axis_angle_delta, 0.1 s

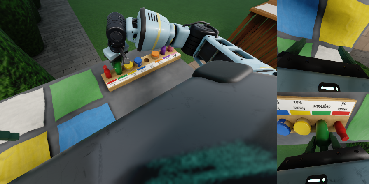R 576 -136 911, 30 8 -95, -25 97 0, 43. L 379 331 984, 0 0 -100, 1 100 0, 110. Base. Head -31 61. Camera 173 -34 1284, 42 -25 -87, -52 -85 0

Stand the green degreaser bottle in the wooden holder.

right position: 0.0 0.0 -0.5; gripper: 3.7
left position: 0.0 0.0 0.0
base: 0.0 0.0 0.0
